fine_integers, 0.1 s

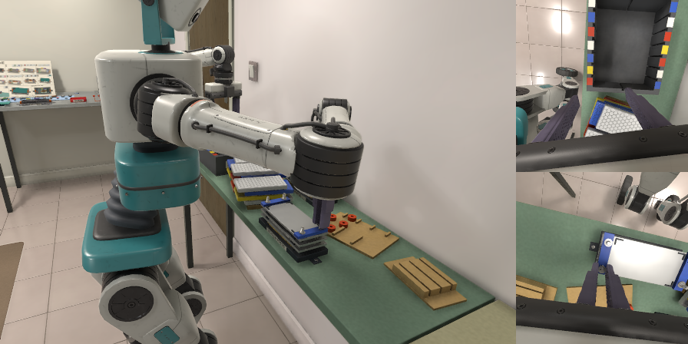R 393 -240 91, -1 0 -100, -19 98 0, 14. L 301 335 177, 0 0 -100, 94 35 0, 91. Base. Camera 2 -863 500, 32 87 -37, 94 -33 2
39303,-23988,9144,3052,-31160,21,1442,30059,33512,17651,-17868,-25800,-42,9084,0,0,0

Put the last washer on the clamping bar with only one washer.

39293,-23996,9061,3048,-31169,20,1152,30052,33512,17650,-17866,-25803,-25,9084,-1,-4,-2
